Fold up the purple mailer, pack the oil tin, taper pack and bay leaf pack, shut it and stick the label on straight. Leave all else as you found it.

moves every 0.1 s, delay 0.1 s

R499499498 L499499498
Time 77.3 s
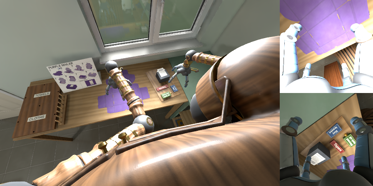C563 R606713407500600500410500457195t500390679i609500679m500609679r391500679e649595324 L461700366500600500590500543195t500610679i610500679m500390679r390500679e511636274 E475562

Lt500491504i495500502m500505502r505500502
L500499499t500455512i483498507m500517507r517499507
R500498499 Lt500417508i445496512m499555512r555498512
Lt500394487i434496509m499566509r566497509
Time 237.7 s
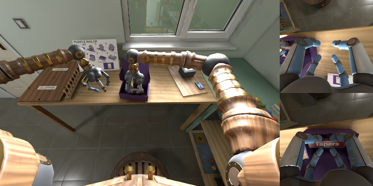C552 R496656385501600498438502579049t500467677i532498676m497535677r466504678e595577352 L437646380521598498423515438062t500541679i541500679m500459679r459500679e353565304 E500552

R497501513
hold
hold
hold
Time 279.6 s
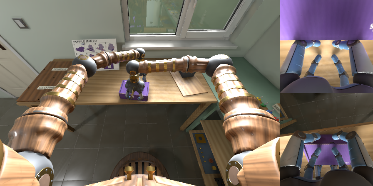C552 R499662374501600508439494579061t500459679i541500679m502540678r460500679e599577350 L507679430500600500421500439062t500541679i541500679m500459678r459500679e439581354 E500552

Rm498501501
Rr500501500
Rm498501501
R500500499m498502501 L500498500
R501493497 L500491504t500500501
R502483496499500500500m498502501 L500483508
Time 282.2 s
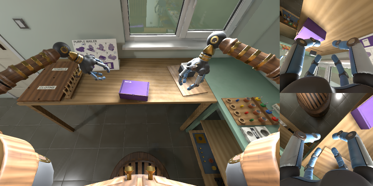C552 R591628372474594478501523597062t500459679i541500679m500541679r459500679e666571299 L432631403559577525419555522062t500541678i541500679m500459678r459500679e346586288 E500552

R506498500499501499500 L470494487505509494500
L484497493502505497500
L495498497
L500499499
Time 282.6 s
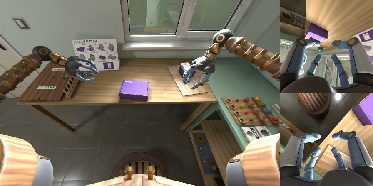C552 R594628372474594477503524597062t500459679i541500679m500541679r459500679e666570298 L421628398568570523427559536062t500541678i541500679m500459678r459500679e345591282 E500552

L501499499500500500500
hold
Lt500504502i507500502m500495502r493500502
Lt500522506i530500506m500478506r471500506
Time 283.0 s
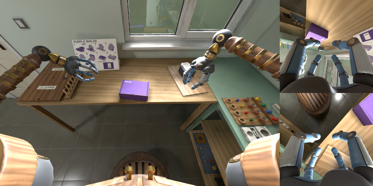C552 R594628372475594477503524597062t500459679i541500679m500541679r459500679e666570298 L421628398568570523427559536064t500542679i542500679m500458679r458500679e345591282 E500552

Lt500542505i566500501m500454505r434500501
Lt500557499i587500482m500442499r413500482
Lt500545495i571500474m500453495r429500474
Lm500474494
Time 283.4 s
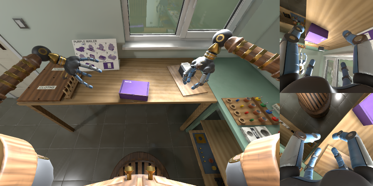C552 R594628372475594477503524597062t500459679i541500679m500541679r459500679e666570298 L421628398568570523427559535181t500601682i629500670m500400682r371500670e345591282 E500552

Lt500510497i516500488r483500487
Li506500495
Lt500501499
Lt500498500m500502500
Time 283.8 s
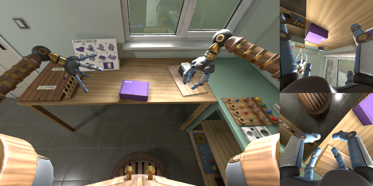C552 R594628372475594477503524597062t500459679i541500679m500541679r459500679e666570298 L421628398568570523427559535195t500610679i646500658m500391679r355500658e345591282 E500552

Lt500492502m500509502
Lt500472508m500518505
Lt500472507m500518504
Lt500472505m500518504
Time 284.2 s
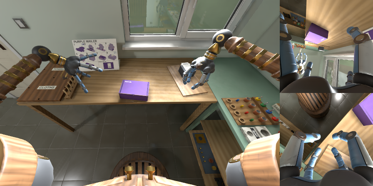C552 R594628372475594477503524597062t500459679i541500679m500541679r459500679e666570298 L421628398568570523427559535160t500586686i646500658m500406683r354500657e345591282 E500552

Lt500471502m500518503
Lt500471500m500518502
Lt500478498m500518501
Lt500486497m500518500
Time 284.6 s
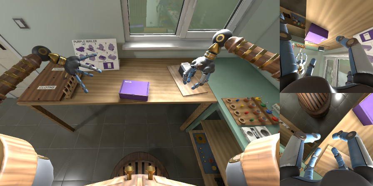C552 R594628372475594477503524597062t500459679i541500679m500541679r459500679e666570298 L421628398568570523427559535104t500551687i646500658m500428686r354500657e345591282 E500552

Lt500489496m500518499
Lt500489495m500518498
Lt500490494m500518497
Lm500517496
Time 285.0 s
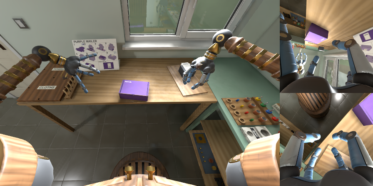C552 R594628372475594477503524597062t500459679i541500679m500541679r459500679e666570298 L421628398568570523427559535067t500537681i646500658m500450684r354500657e345591282 E500552

Lt500498498m500514496
Lm500510496 B501500497
B503500490
B507500480
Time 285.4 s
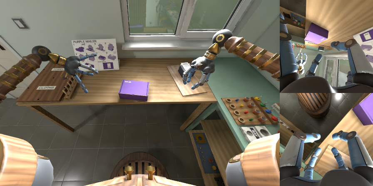C552 R594627372475594477503524597062t500459679i541500679m500541679r459500679e666570299 L421628398568570523427559536050t500535679i646500658m500465679r354500657e345591282 E500552

B512500471
L501500500 B515500461
B518499453
B521499445
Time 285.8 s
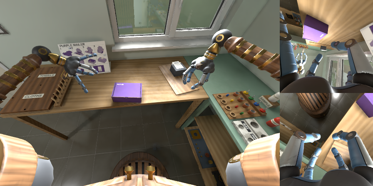C552 R594628372475594477503525597062t500459679i541500679m500541679r459500679e666570299 L421628398568570523427559535050t500535679i646500658m500465679r354500657e345591282 E500552

B524499438
B525498432
R501500499 B527498428
B529498425
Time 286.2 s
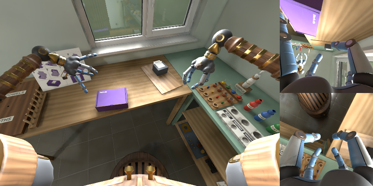C552 R594628372475594477503524597062t500459679i541500679m500541679r459500679e666570299 L421628398568570523427559536050t500535679i646500658m500465679r354500657e345591282 E500552

B529498423
B529498422
B529498422
B529498424
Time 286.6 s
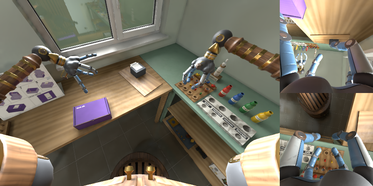C552 R594628372475594477503524597062t500459679i541500679m500541679r459500679e666570298 L421628398568570523427559536050t500535679i646500658m500465679r354500657e345591281 E500552

B528498427
B526499431
B523499437
B521499444
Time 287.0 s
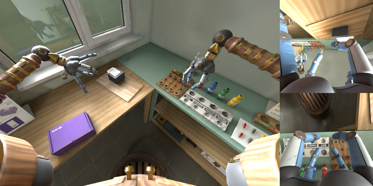C552 R594628371475594477503524597062t500459679i541500679m500541679r459500679e666570298 L421628397568570523427559535050t500535679i646500658m500465679r354500657e345591281 E500552

B519499451
B515499459
B512500469
B508500478
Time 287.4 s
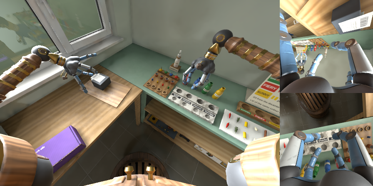C552 R594628371474594477503524597062t500459679i541500679m500541679r459500679e665570298 L421628397568570523427559535050t500535679i646500658m500465679r354500657e344591281 E500552

B504500488
hold
hold
hold
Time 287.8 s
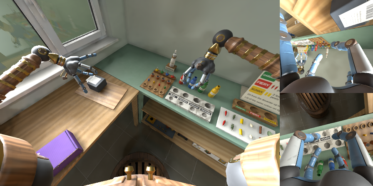C552 R594628372475594477503524597062t500459679i541500679m500541679r459500679e666570298 L421628397568570523427559536050t500535679i646500658m500465679r354500657e344591281 E500552

hold
hold
L492500504t500496500m500505500
L480501510
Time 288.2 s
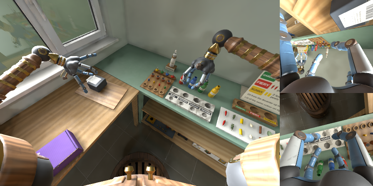C552 R594628372475594477503524597062t500459679i541500679m500541679r459500679e666570298 L420628398568570523427559536049t500535679i646500658m500465679r354500657e345591281 E500552

L466503517t500496500m500505500e505499514
L456504524t500499500m500501500e506494519
L450504528t500493497i498500501m500511495r502500503e509495524
L448505529t500498500i500499500m500502500r499500500e512495530
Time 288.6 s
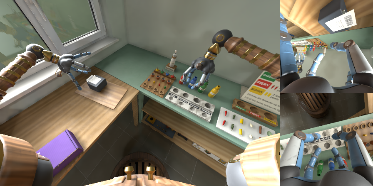C552 R594628372475594477503524597062t500459679i541500679m500541679r459500679e666570298 L401630409568570522428559536037t500529678i645500659m500472678r355500658e347590289 E500552

L450506528t500496498i499500500m500507497r501500501e514492533
L453504526t500489495i494500505m500516492r507500506e515487534
L464502519t500499500i501500499m500501500r500499500
L477501512t500497499i498500502m500505498r503500503
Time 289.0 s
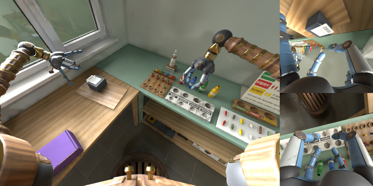C552 R594628372475594477503524597062t500459679i541500679m500541679r459500679e666570298 L381633420569569522428560536016t500520675i642500661m500484673r358500661e353586301 E500552

L489500505t500507504i504500497m500488506r496500496
hold
Lr497500497
Lt500502501r497500497
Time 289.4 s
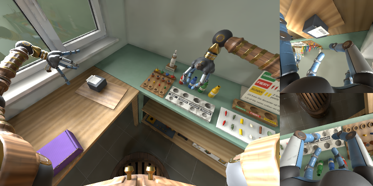C552 R594628371475594477503524597062t500459679i541500679m500541679r459500679e666570298 L378633421568570523428559536034t500527678i646500658m500474678r358500661e354586303 E500552

Lr497500497
Lr497500497
L501499500r497500497
Lr497500497
Lr497500497
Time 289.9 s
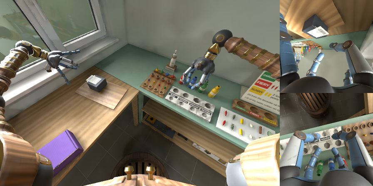C552 R594628372475594477503524597062t500459679i541500679m500541679r459500679e666570298 L378633422568570523427559535035t500528679i646500658m500473679r361500664e354586303 E500552

L501499499r497500497
Lr497500497
Lr496500496
L502503498499500499500
L505511498498500497500r494500495
L509519497498501495500
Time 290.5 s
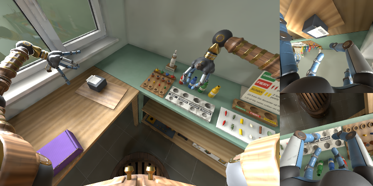C552 R594628372475594477503524597062t500459679i541500679m500541679r459500679e666570298 L378634422569569522428560535035t500528679i646500658m500473679r363500666e355587304 E500552

L511527496497501494500
L512530496497500493500r495500496e512518511
L513531496497500493500r495500496e513517512
L512530495496500493500r495500496
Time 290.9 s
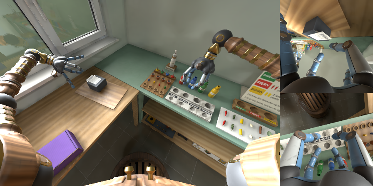C552 R594628372475594477503524597062t500459679i541500679m500541679r459500679e666570298 L382645421575564519434567533035t500528679i646500658m500473679r360500663e358593306 E500552

L512530495496500493500r496500496
L512524496497500494500r497500497
L514514498
L515506498499501499500
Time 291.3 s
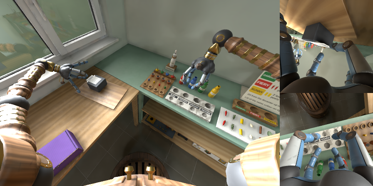C552 R594628371475594477503524597062t500459679i541500679m500541679r459500679e666570298 L389658419581556515442576529035t500528679i646500658m500473679r355500658e365603310 E500552

L515501498
L514500498500500500500
L513500498e500502498
L509500498
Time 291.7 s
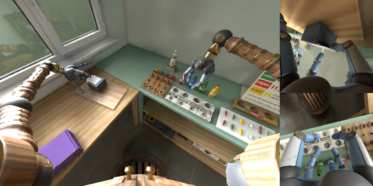C552 R594628371475594477503524597062t500459679i541500679m500541679r459500679e666570298 L395660419582556514443577529035t500528679i646500658m500473679r354500658e364605308 E500552

L504498499
hold
hold
hold
Lt500495500m500504500
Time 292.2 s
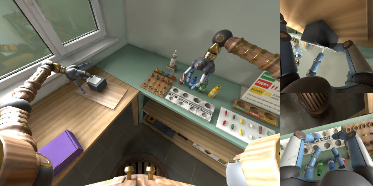C552 R594628372475594477503524597062t500459679i541500679m500541679r459500679e666570298 L397660419582556515443577529035t500528679i646500658m500473679r354500658e364605308 E500552

hold
Lt500495500m500505500
Lt500495500m500505500
Lt500495500m500505500
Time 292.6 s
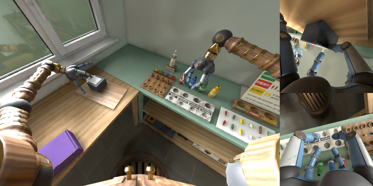C552 R594628372475594477503524597062t500459679i541500679m500541679r459500679e666570298 L397660419582556515443577529024t500522679i646500658m500478679r354500658e364605308 E500552

Lt500495500m500505500
Lt500500499m500505500
Lt500501499m500505500
Lm500506500
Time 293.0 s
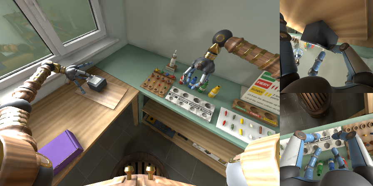C552 R594628371475594477503524597062t500459679i541500679m500541679r459500679e666570298 L397660419582556515443577529017t500520679i646500658m500483679r354500658e364605308 E500552

Lm500506500
Lm500506500
Lm500506499
Lm500503499
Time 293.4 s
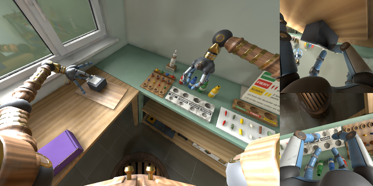C552 R594628371475594477503524597062t500459679i541500679m500541679r459500679e666570298 L397660419582556515443577529011t500521679i646500658m500490679r354500658e364605308 E500552

Lt500496498i499500501m500505496r502500502
Lt500493497i495500504m500509494r507500506
Lt500490495i491500507m500512492r508500506
Lt500494497i492500506m500505497r508500506
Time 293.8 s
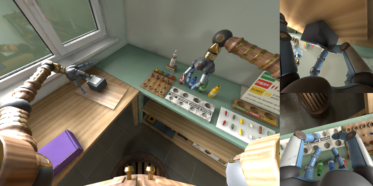C552 R594628371475594477503524597062t500459679i541500679m500541679r459500679e666570298 L396660419582556515443577529000t500517677i641500662m500499674r360500662e364605308 E500552

Lt500498499i492500506m500498501r508500506
Li492500506r507500505
L500498499i494500504r506500504
L499498500r503500502
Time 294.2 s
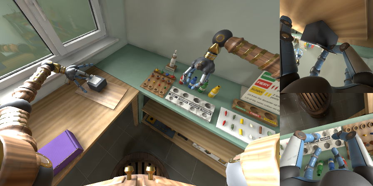C552 R594628371475594477503524597062t500459679i541500679m500541679r459500679e666570298 L396660419582556514443577529001t500518678i631500669m500497674r369500669e364605308 E500552

L498498500
L498498500t500498499i501500499m500501500
L497498500t500497499i499500500m500502499
L498498500i495500503m500503498r505500503
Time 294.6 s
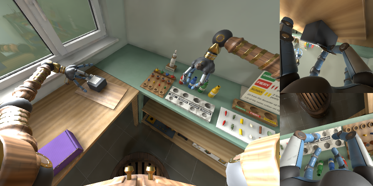C552 R594628372475594477503524597062t500459679i541500679m500541679r459500679e666570298 L395659419582556514443577529000t500515677i630500669m500497675r370500669e365604309 E500552

L498498500t500499500i493500504m500500501r506500504
L498498500r506500503
L498498500m500501500
L498498500
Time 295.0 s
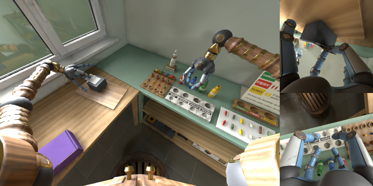C552 R594628372475594477503524597062t500459679i541500679m500541679r459500679e666570298 L394659420582556514443577529000t500516677i624500673m500497676r376500673e365604310 E500552

Lt500498499i498500501m500504498r501500501
Lt500499499i499500501m500502499
hold
hold
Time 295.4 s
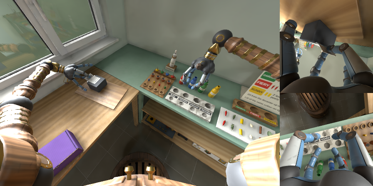C552 R594628371475594477503524597062t500459679i541500679m500541679r459500679e666570298 L394659420582556515443577529000t500515677i623500674m500498675r377500674e365603310 E500552

Li501500500r500500499
Lr499500499
hold
Lt500499500
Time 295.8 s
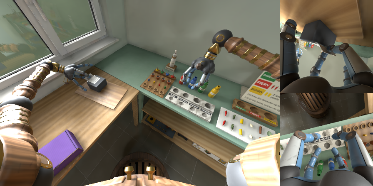C552 R594628371475594477503524597062t500459679i541500679m500541679r459500679e666570298 L394659420582556515443577529000t500515677i624500673m500498675r377500673e365603310 E500552

Li500500499
Li501500499
Li500500499
hold
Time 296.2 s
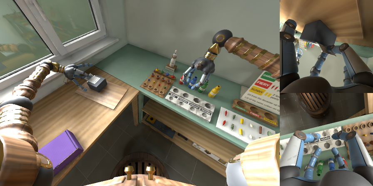C552 R594628371475594477503524597062t500459679i541500679m500541679r459500679e666570298 L394659420582556515443577529000t500515677i623500673m500498675r377500673e365603310 E500552

hold
L498494499
L496489500
L494486502
L493483503
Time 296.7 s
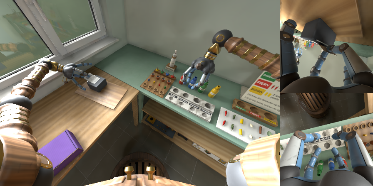C552 R594628371475594477503524597062t500459679i541500679m500541679r459500679e666570298 L392655421582556515443577529000t500515677i623500673m500498675r377500673e365601311 E500552

L493478503
L492475503e502483509
L491471502501500501500e499480508
L491467502502500502500e497480505
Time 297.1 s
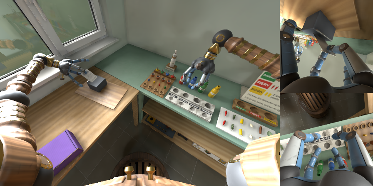C552 R594628371475594477503524597062t500459679i541500679m500541679r459500679e666570298 L388645423581556515442576529000t500515677i623500673m500498675r377500673e364595313 E500552

L491460500503500505500
L492454497503500507500
L494449496504500508500e486472490
L498450496505499509500e485472488
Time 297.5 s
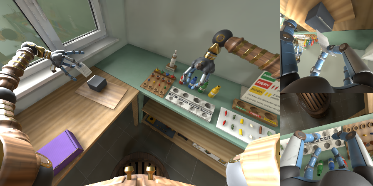C552 R594628371475594477503524597062t500459679i541500679m500541679r459500679e666570298 L384626423575563518435568533000t500515677i623500673m500498675r377500673e357584308 E500552

L507455495504497508500e485476484
L519463494503494507500
L533476492502491505500t500498499i500500501m500503499
L543487490501489503500i499500501r501500500e487497477
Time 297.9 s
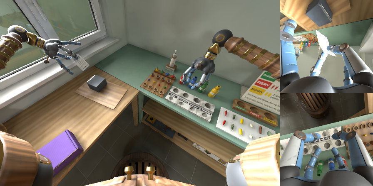C552 R594628372475594477503524597062t500459679i541500679m500541679r459500679e666570298 L392610421565571527424559529000t500515677i624500673m500498675r376500673e349576298 E500552

L553496489501488501500t500497498i496500502m500504497r503500502e489497480
L560500488501486501500t500496498i495500503m500505496r505500503e492497485
L564502488500485501500t500495497i495500502m500507495r505500503e495491491
L565502488500485500500t500494497i496500502m500508495r504500502e498483498
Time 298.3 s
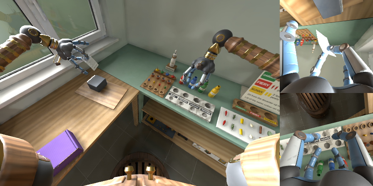C552 R594628372475594477503524597062t500459679i541500679m500541679r459500679e666570298 L417610417556573541418556512000t500515677i619500675m500498675r381500676e345572290 E500552

L563503488500486500500t500494497i497500501m500509495r503500501e501477505
L558503489500486501500
L555503490500487501500
L555502490500488501500t500493496i499500501r501500500e515501529
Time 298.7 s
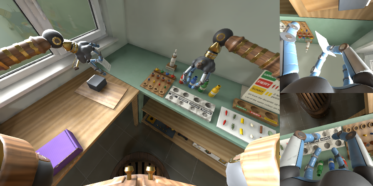C552 R594626372475594477503524597062t500459679i541500679m500541679r459500679e666569298 L443610413544573552416555494000t500515677i616500677m500499675r384500677e347559294 E500552

L556503489500487501500e519519536
L558503490500486501500e526510543
Re498502503 L562503490500485501500e535500550
Re498503503 L564503489500485501500e544497555
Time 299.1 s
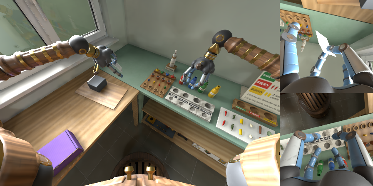C552 R594628372475594477503524597062t500459679i541500679m500541679r459500679e666571298 L468614409531574559419553476000t500515677i616500677m500499675r385500677e358565312 E500552

L563504489500485502500t500493497e552497557
Re499500502 L561503489500485502500e560498556
L559502489500485501500e565497552
L558502490500486501500m501510493e569497547
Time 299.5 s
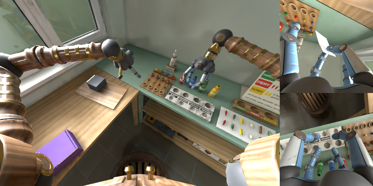C552 R594627372475594477503524597062t500459679i541500679m500541679r459500679e665570298 L495614405516575565425552458000t500514677i615500677m500499675r385500677e382562336 E500552

L557503490500486502500e575499543
L556502490500486502500e577499535
L544503491500489501500e563500524
L529502493500493501500
